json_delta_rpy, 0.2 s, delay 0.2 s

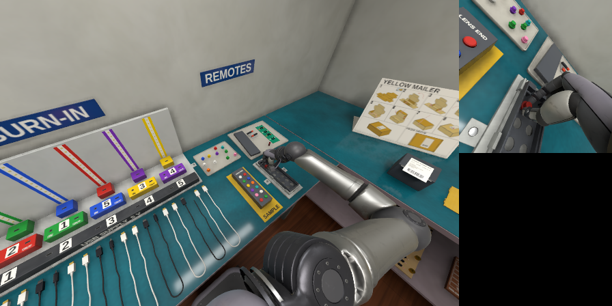R 372 -451 33, 0 0 -100, 98 -18 0, 1, tips 12 29 105, 13 50 105, 6 37 58, -8 35 51. Base. Head -36 47. Camera 114 -50 591, 55 -40 -73, -59 -81 0

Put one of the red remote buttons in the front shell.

{"arm": {"grip": 0.01}}
